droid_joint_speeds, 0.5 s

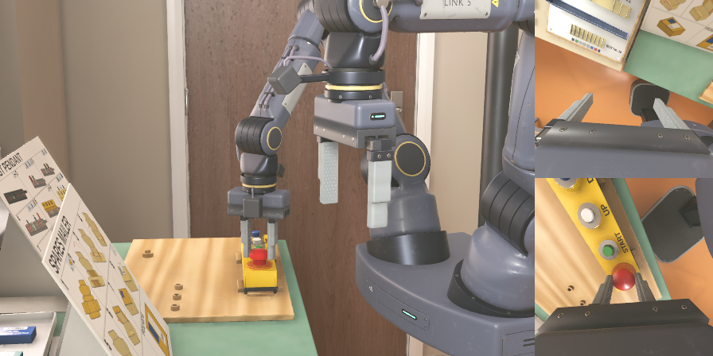R joints -2 18 4 125 -32 43 160, 352 -202 87, 0 0 -100, -77 64 0, 38. L joints 6 14 -2 74 -19 90 -9, 449 369 317, 0 0 -100, 0 -100 0, 110. Torso joints 486. Base. Camera 841 1131 523, -35 -92 -20, -93 36 0

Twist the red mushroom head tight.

[0.00, 0.00, 0.00, 0.00, 0.00, 0.00, 0.01, 0.52, 0.00, 0.00, 0.00, 0.00, 0.00, 0.00, 0.00, 0.00, 0.000, 0.000, 0.000, 0.000]
